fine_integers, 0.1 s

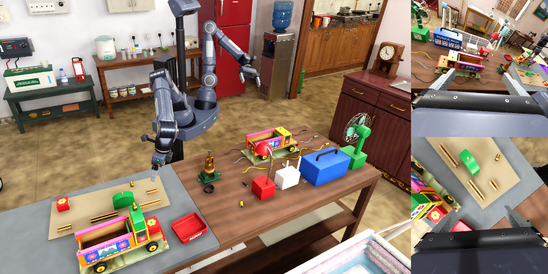R 278 -685 226, -24 -7 -97, -30 96 0, 110. L 369 191 358, 54 -74 -40, -68 -66 31, 110. Base. Camera 923 -1414 995, -41 74 -53, 88 48 0
27763,-68463,22612,4332,-28558,507,10968,36893,19141,35769,20930,-6399,11470,11000,0,0,0

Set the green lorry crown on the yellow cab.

24417,-71763,20778,580,-29083,49,10968,36897,19159,35762,20927,-6389,11470,11000,-2,-4,0
